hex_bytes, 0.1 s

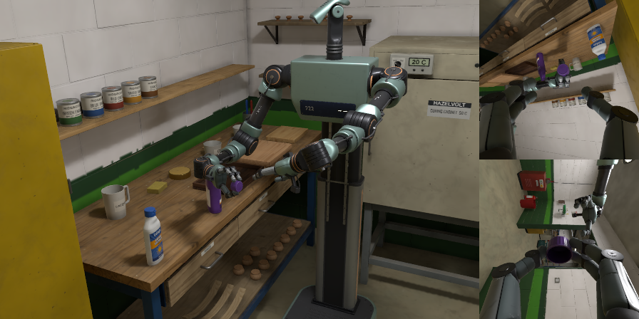R -40 655 1486, 56 -2 -83, 6 -100 7, 32, tips 0 -26 145, 12 23 146, -12 24 147. L 68 580 1381, -56 52 64, -81 -23 -53, 69, tips 0 44 146, 12 -43 147, -12 -43 147. Camera 947, -1 35 94, 100 4 0

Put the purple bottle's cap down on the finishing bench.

7CC7606EB9BB8387D6DCE8008008008008008008008008008038017F7800800800723800800800800800800800800800
